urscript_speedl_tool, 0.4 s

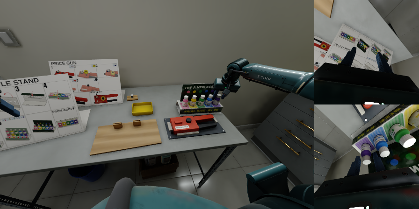R 370 352 524, 10 94 32, -96 1 28, 36. L -483 229 225, -20 94 28, -81 0 -59, 60. Base. Head -15 38. Camera 1320, 0 62 78, 100 0 0

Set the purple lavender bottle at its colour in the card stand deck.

speedl(in_tool([0.008, 0.033, -0.116, -0.03, 0.00, -0.08]), a=5) # right
rq_move(171) # right
speedl(in_tool([0.000, 0.000, 0.000, 0.00, 0.00, 0.00]), a=5) # left
rq_move(117) # left
set_base([0.000, 0.000, 0.000])
set_head([0.00, 0.00])
